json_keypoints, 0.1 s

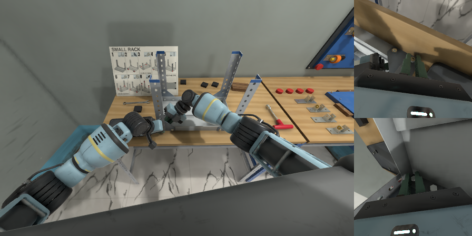R 579 -14 24, -12 71 -69, -12 -70 -70, 12. L 544 2 23, 37 -41 -83, 17 91 -37, 12. Base. Head -10 49. Camera 140 -13 576, 65 -11 -75, -17 -99 0
{"right": {"points": [592.9, -99.2, 107.0, 580.6, -2.8, 34.8, 576.8, -25.2, 12.6]}, "left": {"points": [499.9, 50.7, 123.4, 546.9, 16.4, 17.3, 541.6, -13.1, 29.3]}, "base": [0.0, 0.0, 0.000], "head": [-0.172, 0.850]}

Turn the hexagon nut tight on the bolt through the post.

{"right": {"points": [592.5, -98.4, 106.4, 579.6, -6.0, 30.3, 577.2, -20.0, 16.3]}, "left": {"points": [491.2, 0.4, 128.2, 545.4, 7.8, 21.0, 541.9, -11.9, 19.7]}, "base": [0.2, 0.1, 0.000], "head": [-0.175, 0.850]}
